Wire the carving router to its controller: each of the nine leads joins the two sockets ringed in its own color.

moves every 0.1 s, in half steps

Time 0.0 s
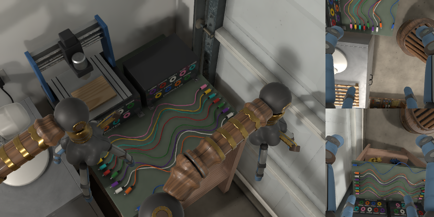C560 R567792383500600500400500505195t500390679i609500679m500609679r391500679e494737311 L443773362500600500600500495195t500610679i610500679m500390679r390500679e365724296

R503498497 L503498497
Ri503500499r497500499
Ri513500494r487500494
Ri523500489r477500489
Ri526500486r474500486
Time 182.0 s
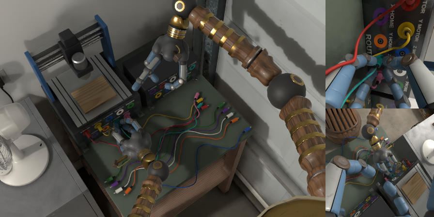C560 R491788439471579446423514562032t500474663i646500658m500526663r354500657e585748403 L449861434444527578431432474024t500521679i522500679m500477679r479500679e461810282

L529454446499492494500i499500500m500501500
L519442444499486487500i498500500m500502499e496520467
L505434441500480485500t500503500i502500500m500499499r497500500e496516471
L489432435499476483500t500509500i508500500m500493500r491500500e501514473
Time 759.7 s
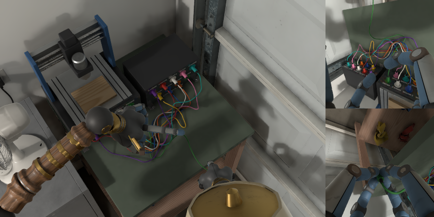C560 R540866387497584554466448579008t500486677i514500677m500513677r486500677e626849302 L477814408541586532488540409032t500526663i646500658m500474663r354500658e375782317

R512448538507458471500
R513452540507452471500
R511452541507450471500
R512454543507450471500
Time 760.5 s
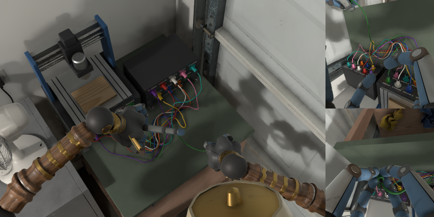C560 R544848408493580560406474523008t500486677i514500677m500513677r486500677e641828333 L477814408541586532488540409032t500526663i646500658m500474663r354500658e375782317

R496486570521456473500
R492498580525460473500e525452537
R485506590531460476500e517458530
R482510593535460476500e520454531
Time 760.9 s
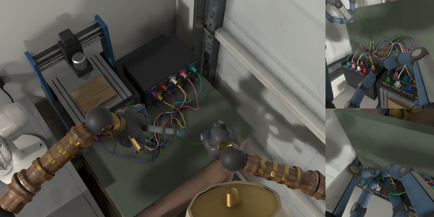C560 R542847420491573568401487500008t500486677i514500677m500513677r486500677e646818342 L477814408541586532488540409032t500526663i646500658m500474663r354500658e375783317

R500502500500500500500
hold
hold
R502500499501500502500
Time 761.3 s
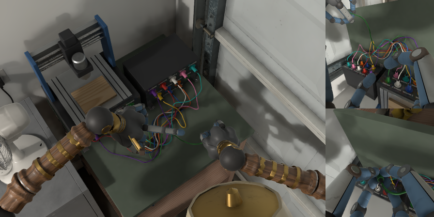C560 R541847420491573568401488499008t500486677i514500677m500513677r486500677e645818342 L477814408541586532488540409032t500526663i646500658m500474663r354500658e375782317

hold
hold
Re495510493
Re485530480
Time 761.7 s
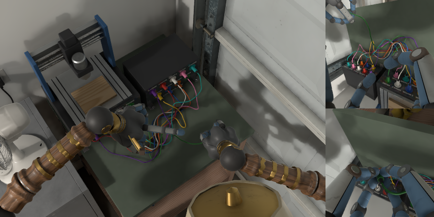C560 R542847421490573568401487499008t500486677i514500677m500513677r486500677e645819341 L477814408541586532488540409032t500526663i646500658m500474663r354500658e375783317

Re476544469
R501498497e471548465
Re469546464
Re465546465
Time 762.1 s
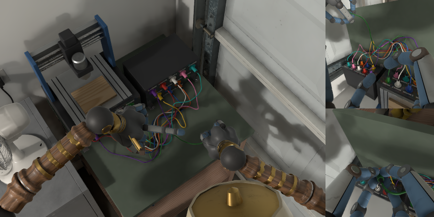C560 R542847421490573568401487499008t500486677i514500677m500513677r486500677e640828334 L477814408541586532488540409032t500526663i646500658m500474663r354500658e375782317

Re462544464
Rm501475483e462542464
Re461538465
Re459538466
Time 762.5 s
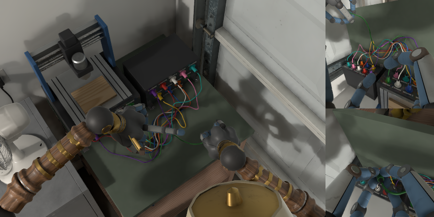C560 R542847421490573568401487499008t500486677i514500677m500513677r486500677e632838326 L477814408541586532488540409032t500526663i646500658m500474663r354500658e375783317

Re456536465
Re454534466
Re455530467
Re453528468
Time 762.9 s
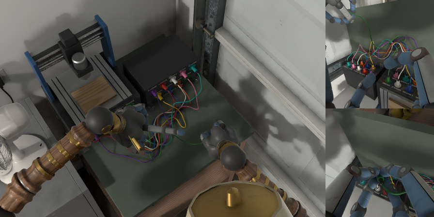C560 R542847421490573568401487499008t500486677i514500677m500513677r486500677e622845318 L477814408541586532488540409032t500526663i646500658m500474663r354500658e375783317

Re454526470
Re467516480
hold
hold
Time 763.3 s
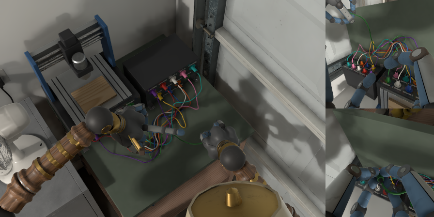C560 R541847421490573568401487499008t500486677i514500677m500513677r486500677e615849313 L477814408541586532488540409032t500526663i646500658m500474663r354500658e375782317

R502500504502496499500
R497506532508476494500
R491514563517456490500
R489516579521448488500t499520487i476501484r529498479
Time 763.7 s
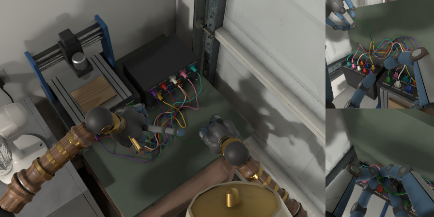C560 R539849430479568570403494477008t500486677i514500677m500513677r486500677e621846316 L477814408541586532488540409032t500526663i646500658m500474663r354500658e375783317

R490516581523446488500
R488514582525450487500
R489510584528454485500
R487508584536460482500
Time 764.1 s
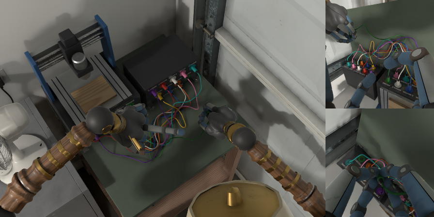C560 R536852449462558572417513445008t500486677i514500677m500513677r486500677e635835327 L477814408541586532488540409032t500526663i646500658m500474663r354500658e375783317

R488506586542468481500
R486504587547474482500
R486504587551478482500
R485510579547480482500
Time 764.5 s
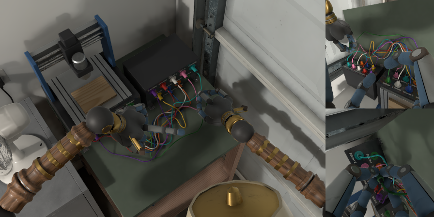C560 R532854469455539580433545441008t500486677i514500677m500513677r486500677e637829336 L477814408541586532488540409032t500526663i646500658m500474663r354500658e375782317

R484514573541482484500
R483522560533482485500
R482532547525482487500
R483534540519484489500
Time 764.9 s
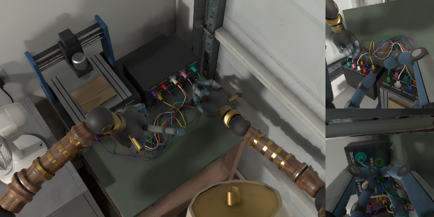C560 R528859482447526581447564444008t500486677i514500677m500513677r486500677e631826344 L477814408541586532488540409032t500526663i646500658m500474663r354500658e375782317

R485534535515486489500t500519488i474500482m500472481r527500481
R491522519508490494500
hold
hold
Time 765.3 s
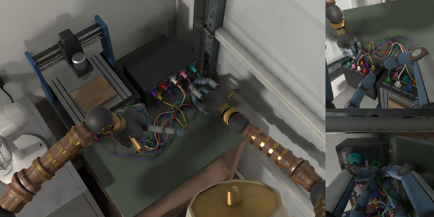C560 R526863486443524579452568445008t500485678i514499677m500513677r486500677e628824348 L477814408541586532488540409032t500526663i646500658m500474663r354500658e375782317

hold
R491498510
R482500523
R479500527
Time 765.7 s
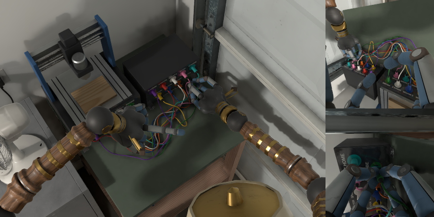C560 R523863489443524579452568445008t500485678i514499677m500513677r486500677e625823351 L477814408541586532488540409032t500526663i646500658m500474663r354500658e375782317

R480498524
R481498521
R484498518
R490498513
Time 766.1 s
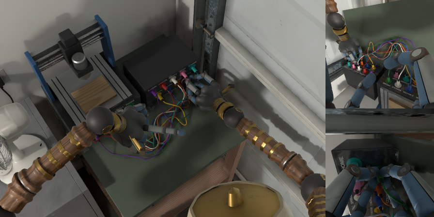C560 R521863492443523579452569445008t500486677i514499677m500513677r486500677e620822354 L477814408541586532488540409032t500526663i646500658m500474663r354500658e375782317

R492500508
hold
hold
R491500508
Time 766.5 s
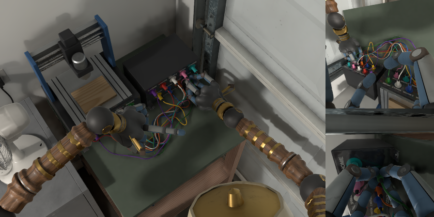C560 R521863493443523579452569446008t500486677i514499677m500513677r486500677e619822354 L477814408541586532488540409032t500526663i646500658m500474663r354500658e375782317

R488500512
hold
hold
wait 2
R488502512
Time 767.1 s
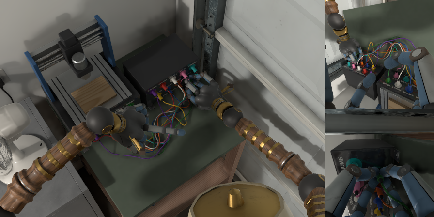C560 R521863493444523579452569446008t500486677i514499676m500513677r486500677e618822354 L477814408541586532488540409032t500526663i646500658m500474663r354500658e375783317

R486504517497500497500
R481502521493498494500
R480502524490498493500
R481506526495492498500
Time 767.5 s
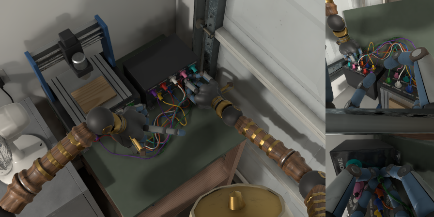C560 R520863494444525579453569445007t500487676i514500676m500514677r486501677e618819357 L477814408541586532488540409032t500526663i646500658m500474663r354500658e375783318

R482508528501488502500
R478510525506496504500
R477510523506508504500
R474508520497514499500
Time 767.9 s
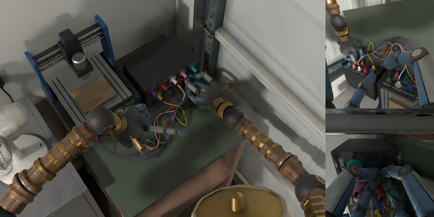C560 R520863494442518580451570448007t500488676i514501676m500515677r486502677e614825353 L478814408541586532488540409032t500526663i646500658m500474663r354500658e375783318

R474506520489512494500
R475504522490502493500
R478506525494490496500
R481508526
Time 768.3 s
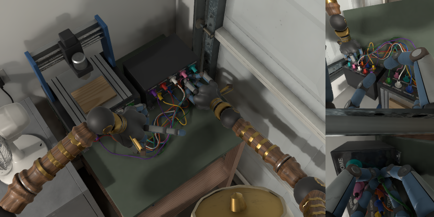C560 R520863494445522580450569447007t500488676i514501676m501515677r487502676e615824354 L478814408541586532488540409032t500526663i646500658m500474663r354500658e375783318

hold
R477508523496498495500
hold
R479506522t500516490i474499482r526498482
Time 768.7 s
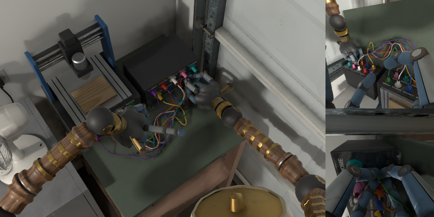C560 R520863494444522580451569447007t500488676i514501676m501515677r486502676e615823354 L477814408541586532488540409032t500526663i646500658m500474663r354500658e375783318

R487504510494498496500t500511494i481499488m499478487r519498488
R495502498493498494500t500500499i495499497m499493496r505498497
R496502495t500493503i505499502m500504501r495498502
R496500495t500493502i506500502m500505501r494499502
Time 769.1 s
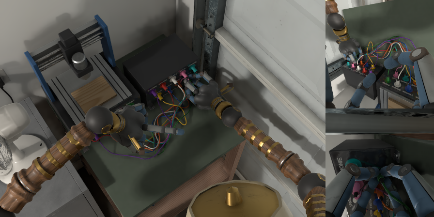C560 R520863494444524579452569446011t500485677i517500678m500515677r484501677e618822354 L476814409541586532488540409032t500526663i646500658m500474663r354500658e375783317

R499498494t500493503i506500502m500506501r494499502
R504496489t500495503i500500501m500504502r496499502
R504496489t500496502i496500500m500504502r498499501
R504496494497498499500i495500500
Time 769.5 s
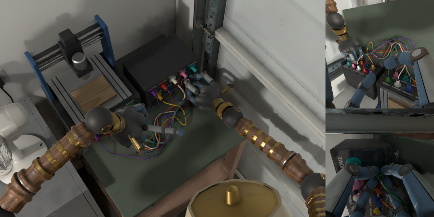C560 R521863492444525579453569445013t500483678i518500679m500516677r481501679e620822354 L477814408541586532488540409032t500526663i646500658m500474663r354500658e375783317

R503496497i495500500
Ri495500500
Ri496500499
Rt500504498i490500494m500493497r509499496
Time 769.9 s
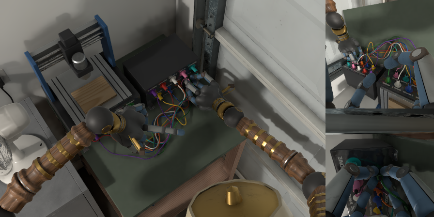C560 R521863492444526579453568444014t500483677i515500680m499516678r481501679e621821354 L477814408541586532488540409032t500526663i646500658m500474663r354500658e375782317

Rt500508496i484500490m501487493r515499492
hold
Rt500509495i483500489m501486492r515499491
Rt500510494i480500487m501483490r518499489
Rt500511493i479500486m501482488r520499488
hold
R501498497t500513492i476500484m501479487r522500486
R499500503t500515491i473500482m501477485r525500484
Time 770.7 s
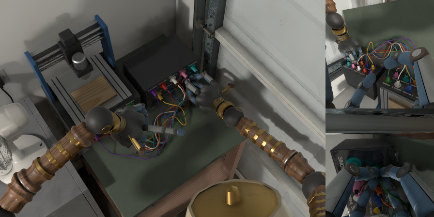C560 R521863492444526579453569444009t500485676i512500678m499514676r485500677e621820355 L477814408541586532488540409032t500526663i646500658m500474663r354500658e375782317

R496502511t500511494i479500486m501482489r519500488
R488502518494500496500t500512493i478500485m501481488r520499487
R485502526490498493500t500514492i475500483m500478486r523499485
R489504529497492499500t500515491i472499481m500475484r525499484
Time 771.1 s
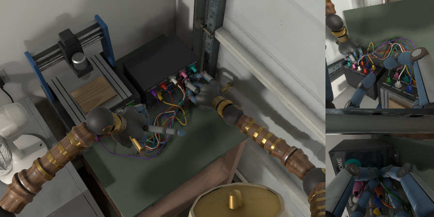C560 R521863493444529578455568442008t500487675i512501678m500515676r485502676e621816358 L478813408541586532488540409032t500526663i646500658m500474663r354500658e375782317

R490506531506486504500t500515491i471499480m500473482r527498483
R486508528510496507500
R482510523511510510500
R480510520503520503500
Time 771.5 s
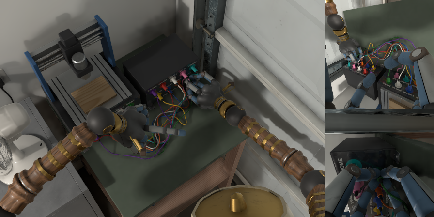C560 R521863493440520578452569445007t500488675i512502677m499515676r485503676e618821355 L478814408541586532488540409032t500526663i646500658m500474663r354500658e376783318

R478506520493522494500
R479502522492510492500
R483504525497494497500
R486504528499490498500
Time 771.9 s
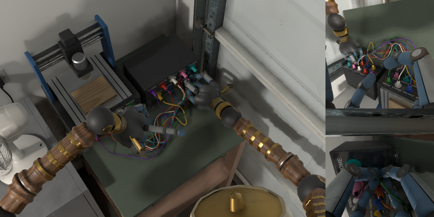C560 R521863493445525580452568445008t500487675i512501677m500514676r485502676e618822355 L477814408541586532488540409032t500526663i646500658m500474663r354500658e375783318

hold
hold
hold
R493504510
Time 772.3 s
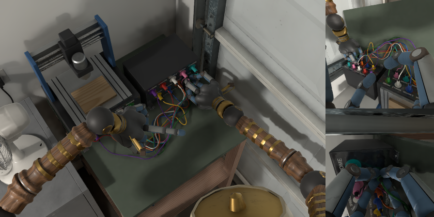C560 R521863493443526578453568444008t500488675i512502677m500515676r485502676e619820356 L477814408541586532488540409032t500526663i646500658m500474663r354500658e375783318

R503502497
R502500495
R498500496500500500500
hold
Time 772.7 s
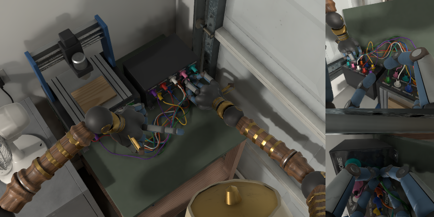C560 R521863493443525578453568444008t500486676i512500678m500514676r485501676e621821355 L476814409541586532488540409032t500526663i646500658m500474663r354500658e375783317

hold
R494500507
R490502513t500516490r527499482
Rt500511494i479499486m500481488r520499488
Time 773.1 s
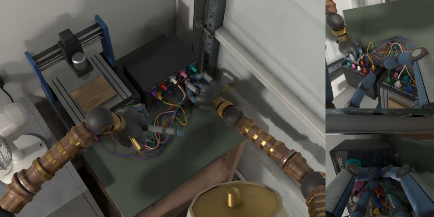C560 R521863493443525579453568444008t500487676i512501678m500514676r485502676e620820355 L477814408541586532488540409032t500526663i646500658m500474663r354500658e375782317

R495502509t500501499i495499495m500495497r506498497
R500502504t500494503i507499501m500505502r496498502
R504500498t500493503i508499501m500506502r495498502
Rt500492504i508500502m500507503r494498503
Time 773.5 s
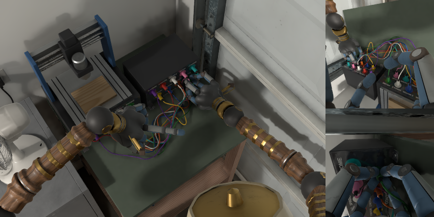C560 R521864493443525578453568444012t500484677i517500678m499516677r482501678e620820355 L477814408541586532488540409032t500526663i646500658m500474663r354500658e375783317

R503498497t500492503i504500501m501508503
R513492481t500492504r497499502e514506487
R525484463t500492503m502510504
R533472455t500494503
